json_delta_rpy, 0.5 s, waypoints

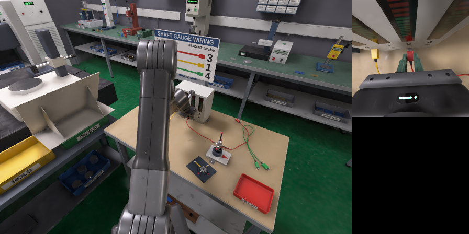R 609 -344 56, 32 -40 -86, -79 -62 0, 17. Base. Camera -87 -28 681, 73 -24 -64, -31 -95 0

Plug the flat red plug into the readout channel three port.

{"arm": {"position": {"x": 7.7, "y": -9.9, "z": 1.0}, "grip": 0.00}, "base": {"forward": -0.1, "left": 0.1, "turn_left": 0.0}}
